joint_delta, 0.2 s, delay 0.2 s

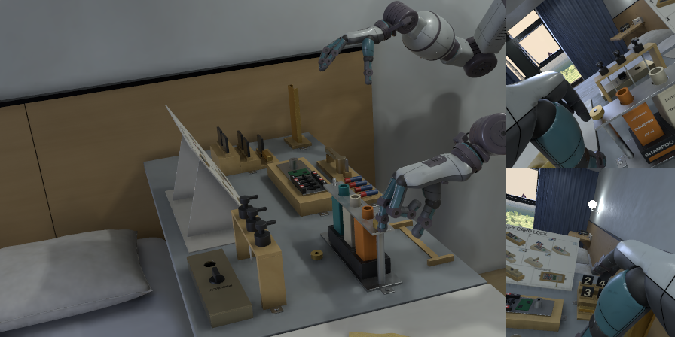R joints 21 38 -19 131 23 -60 47, 613 -135 272, 37 40 -84, 92 0 40, 119, tips 21 -14 152, 30 130 154, 6 130 154. L joints -9 50 20 105 31 -41 25, 578 658 139, 35 11 -93, -89 -27 -37, 35, tips 21 -21 153, 21 -99 155, 9 -54 93. Torso joints 558. Camera 757 1831 737, 8 -93 -36, -99 -5 -10

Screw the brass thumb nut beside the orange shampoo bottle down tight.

R500500500499501501500500t500500500i500500500m500500500 L521498484495490493504499t500500500i501503500m500500499
